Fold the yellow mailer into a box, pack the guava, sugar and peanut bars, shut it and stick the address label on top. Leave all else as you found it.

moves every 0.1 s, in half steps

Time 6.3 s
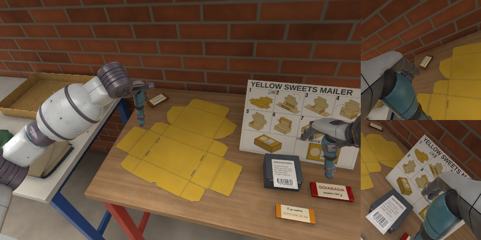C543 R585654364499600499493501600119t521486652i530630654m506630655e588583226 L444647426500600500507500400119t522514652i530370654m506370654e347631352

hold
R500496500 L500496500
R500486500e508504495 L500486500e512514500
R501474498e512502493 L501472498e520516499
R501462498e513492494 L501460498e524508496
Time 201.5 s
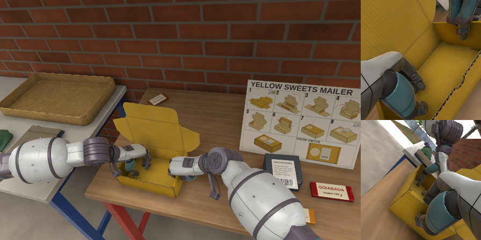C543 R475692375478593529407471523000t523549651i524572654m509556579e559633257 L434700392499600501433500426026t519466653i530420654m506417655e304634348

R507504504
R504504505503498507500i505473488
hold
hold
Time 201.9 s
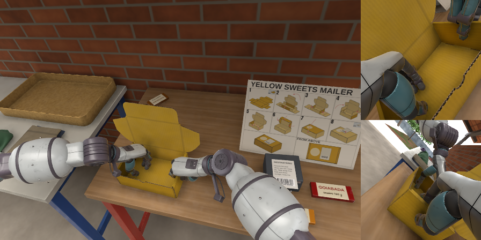C543 R475692375473592530408466522000t523550651i526573654m509556579e559636255 L434700392499600501433500426026t519466653i530420654m506417655e305634348

R501504503499500502500
R501504503
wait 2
R498506506488500497500t502518493i503475489e499486523
R497510508475500494500t502513496i502479492
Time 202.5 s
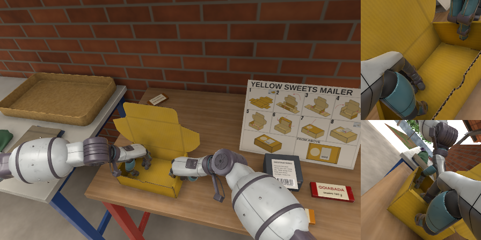C543 R475692375474592528408467523000t523550651i526573654m509556579e559635256 L434700392499600501433500426026t519466653i529420654m506417655e304634348

R496514509472500492500t501510497i500482493
R496520507477500492500t501508497i500485494
R497526508485502493500t502507498i502487495
R500532507492500495500t503506498i502488496
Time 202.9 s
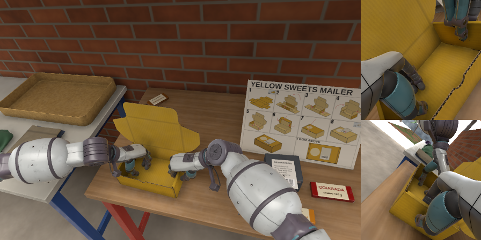C543 R475693375480597514407476528000t522548651i524573654m509556579e558632263 L434700392499600501433500426026t519465653i530420654m506417655e305634348

R500534507493500496500t502506499i501489497
R498534506493500496500t500507498i502490497
R501540506493500496500t500507498i502491497
R501544506492500495500t500507498
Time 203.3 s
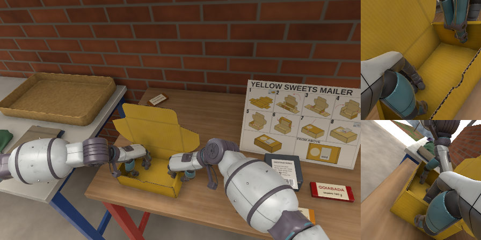C543 R475695375482598512406479529000t523547652i525572654m509556577e557632265 L434700392499600501433500426026t519465653i529420654m506417655e305634348

R501544506i501492498 L497542501
hold
Rt500507498
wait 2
R504532505t501514495i502486494m500499504
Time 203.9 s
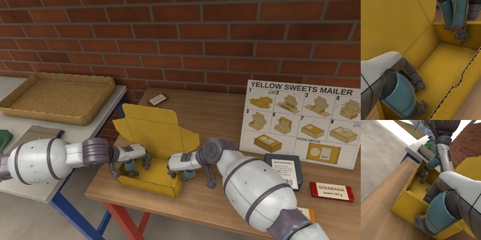C543 R475695375484598511406481529000t522546652i525571654m509557576e557632266 L434700392500600501433501426026t519464653i529419654m506417655e304634348

R504520505t502524490i504476489
R502508504t503525490i505475489m500499503e501492503
R502500504t502519493i504481492m500500502e502488504
R501498506t501506498i501493498m500500501
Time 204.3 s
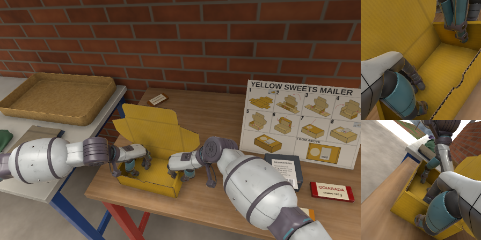C543 R475694375484598510406482529000t522547652i525571654m509556578e557630266 L434700392499600501433500426026t519466653i530420654m506417655e304634348

Rt500499500i500501500m500501500
Rt500499500
Rt500499500i500501500
hold
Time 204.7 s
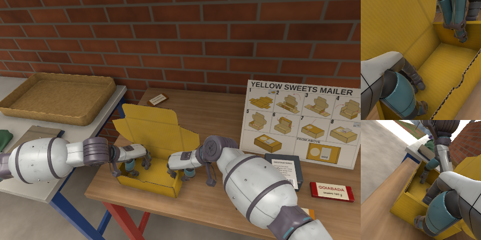C543 R475693375484598509406482529000t522545652i524573654m509557578e557630267 L434700392499600501433500426026t519465653i530420654m506417655e304634348

Rt500498500i499502500
Rt500491500i499508500m500498503
Rt499486501i498513500m500499504
Ri499509501m500499506
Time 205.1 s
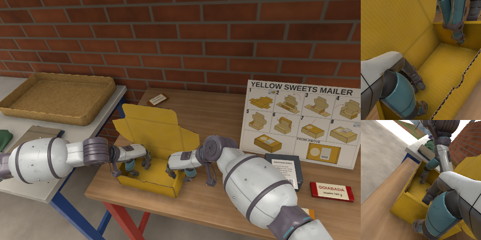C543 R475693375484598509406482529015t522534653i523584654m509555581e557630267 L434700392499600501433500426026t519465653i530420654m506417655e304634348

Rm499500507
Ri500501500m499500508
Rm500500507
Rm500499505
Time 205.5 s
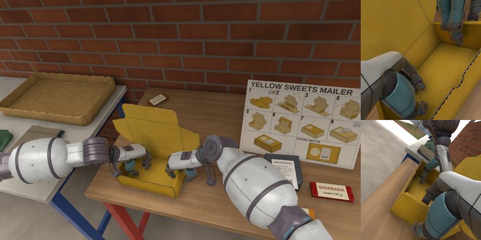C543 R475693375484598509406482529020t521530653i523586655m509554589e557630267 L434700392499600501433500426026t519465653i530420654m506417655e304634348

Rm500500505
Rm500501505
Rm500501505
Rm500501505
Rm499501505
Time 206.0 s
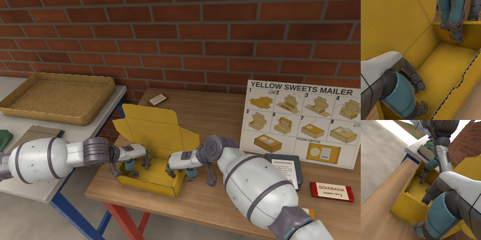C543 R475693375484598510406482529020t521530653i523586654m509554592e557630266 L434700392499600501433500426026t519465653i529420654m506417655e304634348

R500506504
R500478504m499502504
R500448504
R501424506m500501500
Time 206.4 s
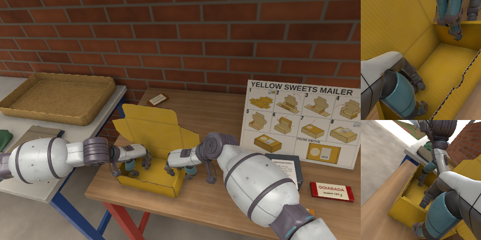C543 R475687375484598509406482529020t521530653i523586655m508555596e558628266 L434700392499600501433500426026t519466653i530420654m506417655e304634348

R502424504500502500500m500500498e514462500 L496538500
R506442502499514502500m501499497 L496524500
R516462498499526502500 L497506498
R522474495499534502500 L498488499
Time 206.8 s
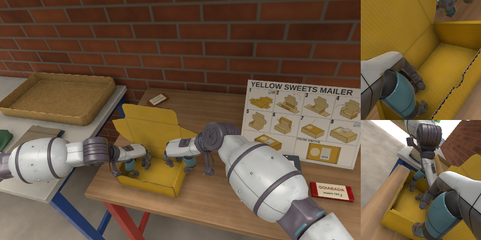C543 R476675375485598511409482538020t521530653i523586654m509554593e562621263 L434700392499600500433500426026t520465653i530419654m506417655e304634348

R527476491499536502500 L498466499t502502500
R532480487499536502500 L501432498504500498500i500499500e492468509
R537486483499534502500 L499410497504500498500i500499500e489458510
R533492486501528503500 L499420497504500498500t500501500e488464507
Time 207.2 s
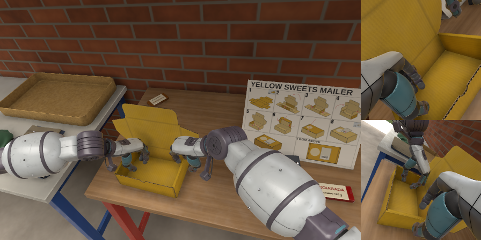C543 R483670373487598513422482560020t521530653i523586654m509554593e566616254 L434687392500600503433502426029t522467653i530417655m506417655e302629349

L498460499
L498496499
hold
hold
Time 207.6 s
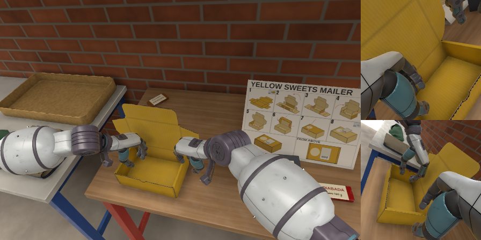C543 R485670373487598514426481564020t521530653i523586654m509554593e568615251 L434682392501600503433503426030t521467653i530417655m506417655e301626349

hold
R510496495498510499500 L498472499499500497500
R523494494498522499500 L493446500502502494500
R534490488498530499500 L468434505504502493500
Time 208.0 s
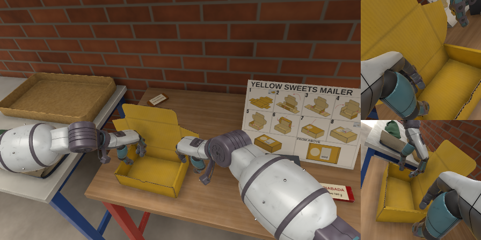C543 R487669372488598514429482568020t521530653i523586654m509554593e568613249 L434678392502600503433504426030t521467653i530417655m506417655e300624349

R536492485499534502500 L439446506503502495500
R539488484499536502500 L413458513503500495500e418462461
R539488484500536500500 L403472514503500495500e412462452
R538488486500534500500 L402478515505500496500e412466445
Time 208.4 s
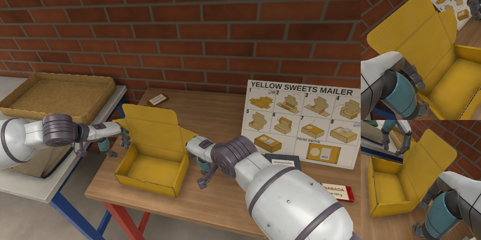C543 R495666369492598516450482585020t521530653i523586654m509554593e571610240 L418667395506600507432510427030t521467653i530417655m506417655e285617342

R540490486500534500500 L402480515505500496500e416468441
R542488487499536502500 L402478515503500495500e419464438
R540488486499536502500 L400482514503500495500e423464436
R539486487500536500500 L400480514503500495500e428464434
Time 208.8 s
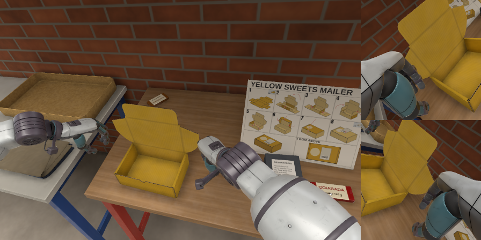C543 R504664367495598517473482595020t521530653i523586654m509554593e572608233 L398662398510599511433515427030t521467653i530417655m506417655e268610330

R536488485500532500500 L408480514505500496500e438462438
R523494491500520500500 L441486510e462478459
R509498497 L478496505e486492484
R503504502498502499500
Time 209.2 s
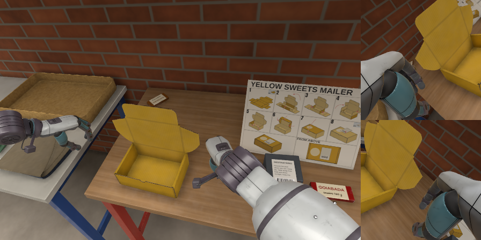C543 R509661364497598518488482598020t521530653i523586654m509554593e573607230 L385659400512598513433518428030t521467653i530417655m506417655e259605321

hold
hold
hold
hold
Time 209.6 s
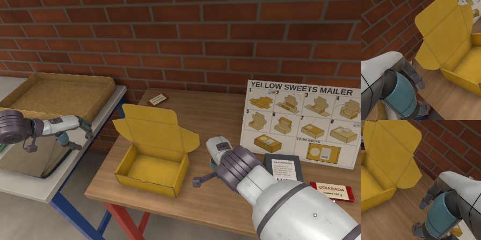C543 R509662365498598517488482598020t521530653i523586654m509554593e573607230 L386660400512598513433517428030t521467653i530417655m506417655e259605321

R499500497
R498498496 L501502498
R499498494
hold
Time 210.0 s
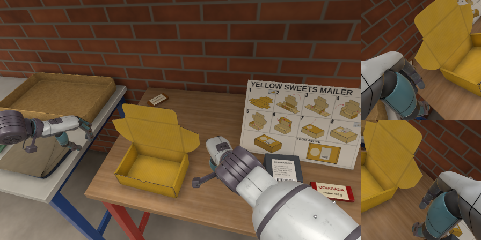C543 R509661364498598517488482598020t521530653i523586654m509554593e573607229 L386660400512598513433517428030t521467653i530417655m506417655e259605321

R499500497 L498500499
hold
hold
B502500500
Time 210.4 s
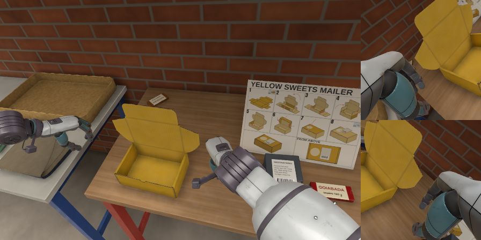C543 R509661364498598517488482598020t521530653i523586654m509554593e573607229 L386660400512598513433517428030t521467653i530417655m506417655e259605321

B511502498
B525504496
B541507494
B553508493
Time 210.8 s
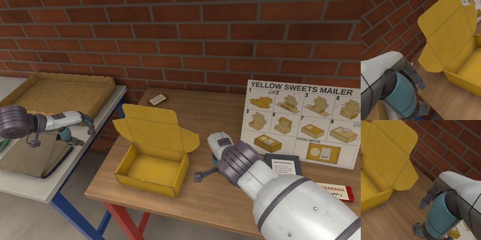C543 R511660370498598518489482598020t521530653i523586654m509554593e574607236 L388658407512598514432518428030t521467653i530417655m506417655e261605331

B558509492
B557509492
B550508493
B538506495
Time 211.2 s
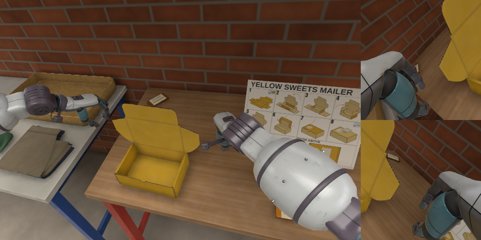C543 R518662393498599517491483598020t521530653i523586654m509554593e577607256 L395660433512599512431517430030t521467653i530417655m506417655e267605357

B522504497
hold
hold
hold
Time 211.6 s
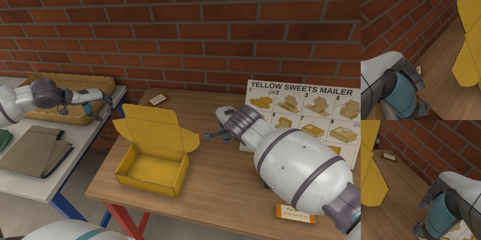C543 R519662398498599517492483598020t521530653i523586654m509554593e578607261 L397660438512599512430517430030t521467653i530417655m506417655e268605364

hold
hold
hold
hold
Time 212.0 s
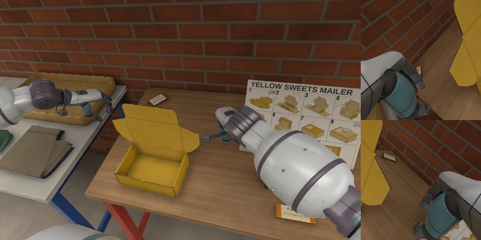C543 R519662397498598517492483598020t521530653i523586654m509554593e578607260 L397660438512599512430517430030t521467653i530417655m506417655e268605363

hold
hold
hold
R541506484498502499500t500498500i499502500
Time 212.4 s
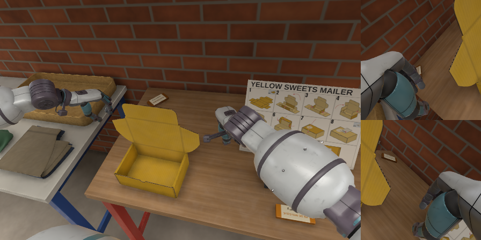C543 R519661397498598518492482598020t521530653i523586654m509554593e578607260 L397660437512598513430517430030t521467653i530417655m506417655e268605363

R581512467498506496500t500494500i499506500
R603512455494510494500t500491500i499509500
R601512454493510493500t500489500i499510500
R600512455493512493500t501489500i500510500
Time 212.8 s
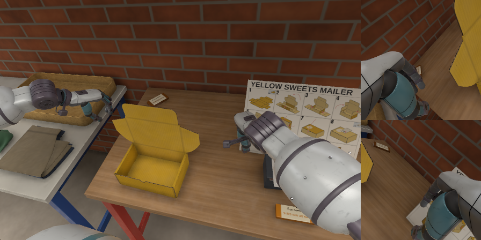C543 R537664389503599514497486599033t521521653i521595655m509554593e579601249 L397659437512598513430517430030t521467653i530417655m506417655e268605363

R599514457493512493500t500489500i500510500
R601514458493512493500i500507500
R601514458491512492500t500496500
R601512458492512490500
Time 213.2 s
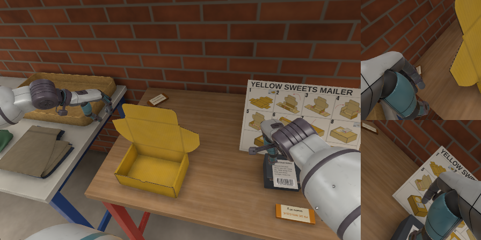C543 R555666381508599510503490599048t521511653i521605655m509554593e578596238 L397660438512598513431517430030t521467653i530417655m506417655e268605364

R599512457494512491500
R599514457493512493500
R599514457493512493500
R598516459492512490500
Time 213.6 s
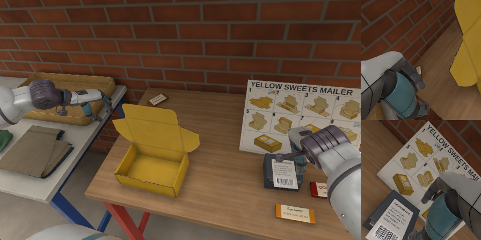C543 R578669371514599503512495599049t521510653i521605655m509554593e577592231 L397660438512598513430517430030t521467653i530417655m506417655e268605363

R599520457492512490500
R597530460493512493500
R594538461494512494500
R588548464496508495500
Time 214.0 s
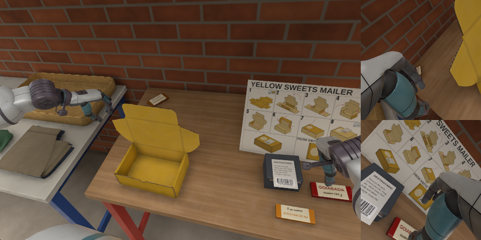C543 R599675362519598497520499598049t521510653i521605655m509554593e577590228 L397660438512598513431517430030t521467653i530417655m506417655e268605363

R577550469
R548534481
R519514493
hold
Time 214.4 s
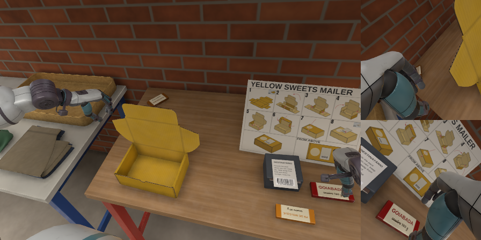C543 R610682358520598496522500598049t521510653i521605655m509554593e576591228 L397660438512598513430517430030t521467653i530417655m506417655e268605363

hold
hold
hold
R502500501
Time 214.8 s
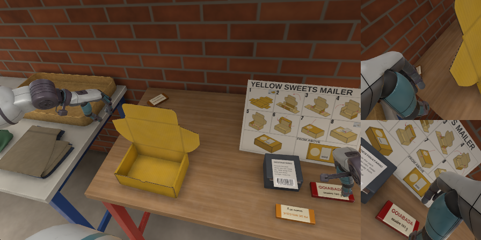C543 R609682358520598496522500598049t521510653i521605655m509554593e576591228 L397660438512598513430517430030t521467653i530417655m506417655e268605364

hold
R501498503
hold
hold
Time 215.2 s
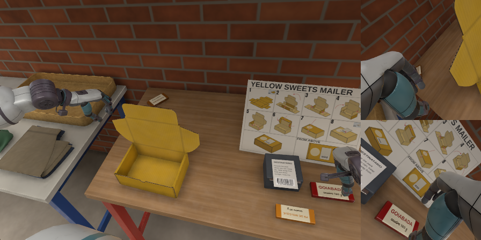C543 R609682359520598496522500598049t521510653i521605655m509554593e576591228 L397660438512598513430517430030t521467653i530417655m506417655e268605364

hold
R496536500t500503500i500498500
R490570501t500507500i500494500m500500498
R489586502500498500500t500501500i500499500m499500500
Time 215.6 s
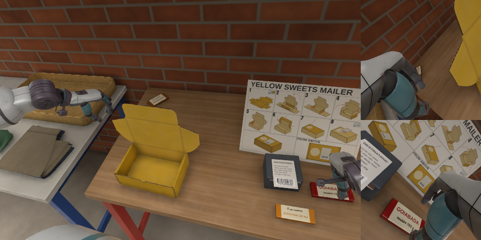C543 R608691358520598495522500598043t521514653i521602655m509554592e577593230 L397660437512598513430517430030t521467653i530417655m506417655e268605363

R494574501t500499500i500501500
R498558499m500500501e502516518
R500544500e502512516
R499524502e502504511
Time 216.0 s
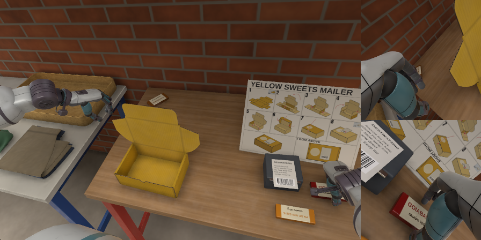C543 R608702359520598496521500598046t521512653i521604655m509554593e577597233 L397660438512598513430517430030t521467653i530417655m506417655e268605364

Re501502503
Rt501503500i500498500
Rt501506500i500495500
hold
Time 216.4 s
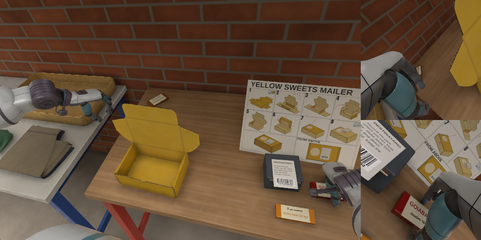C543 R608702359520598496521500598044t520514653i521601655m509554593e577597234 L397660438512598513430517430030t521467653i530417655m506417655e268605364

Ri500495500
Rt501505500i500495500
Rt501505500
hold
Rt502504500i501495500
